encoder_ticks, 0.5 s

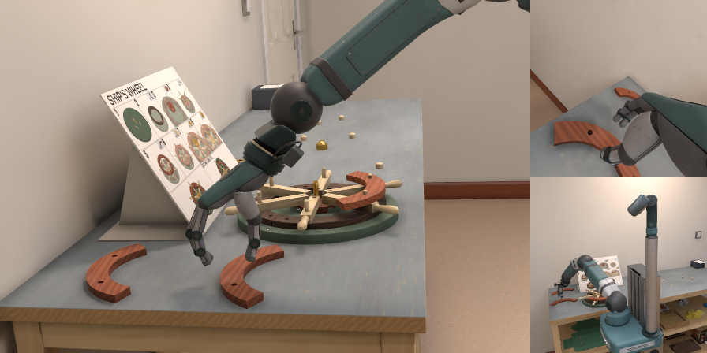R joints 69 55 71 17 13, 343 -671 45, 14 3 -99, 19 -98 0, 48, tips 15 16 124, 24 79 125, 6 78 125. Torso joints 597. Base. Camera 1294 -376 417, -94 -23 -25, -22 97 -7
2832,2672,2853,2239,2197,48,15,16,124,24,79,125,6,78,125,597,0,0,2048

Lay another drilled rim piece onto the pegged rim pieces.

2833,2703,2851,2209,2196,48,15,15,124,24,79,125,6,78,125,597,0,0,2048
